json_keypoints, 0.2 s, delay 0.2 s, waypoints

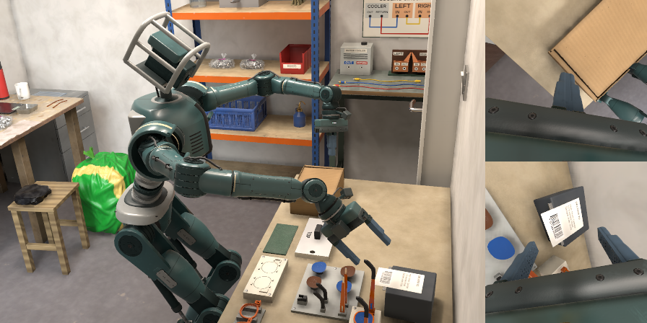R 655 -484 149, 69 -18 -70, 68 -19 71, 94. L 567 163 129, 2 -34 -94, -91 -41 13, 0. Base. Camera 542 -1665 940, -15 90 -42, 99 14 -6
{"right": {"points": [572.7, -462.8, 233.5, 616.4, -473.4, 108.4, 693.9, -495.0, 189.5]}, "left": {"points": [564.5, 203.6, 241.9, 558.3, 158.5, 130.5, 576.4, 166.6, 128.0]}, "base": [0.0, 0.0, 0.000]}

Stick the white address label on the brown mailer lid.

{"right": {"points": [602.7, -473.5, 203.5, 646.4, -484.1, 78.4, 723.9, -505.6, 159.5]}, "left": {"points": [565.0, 203.4, 241.5, 557.0, 157.5, 130.3, 578.7, 167.3, 127.2]}, "base": [0.5, 0.1, 0.000]}
